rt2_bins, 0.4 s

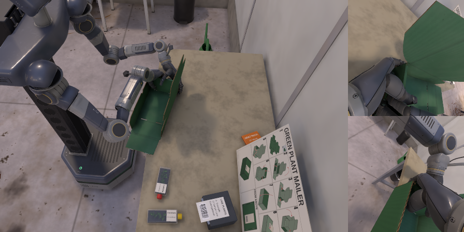R 434 114 28, 21 -4 -98, 18 98 0, 21, tips 15 31 123, 20 67 125, 4 67 125, -12 67 122, -28 67 110. L 518 79 59, -17 -95 -27, -88 2 47, 96, tips 15 8 123, 24 -106 124, 7 -106 126, -10 -40 66, -21 -39 59. Base. Camera 592 -809 1119, -3 55 -83, 100 8 1

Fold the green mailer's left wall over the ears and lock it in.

0 128 130 128 129 129 127 255 127 130 128 129 125 127 128 125 128 128 127 128 129 124 127 128 128 128 128 128 128 0 128 128 128 128 128 128 128 128 128 128 128 128 128 128 128 128 128 128
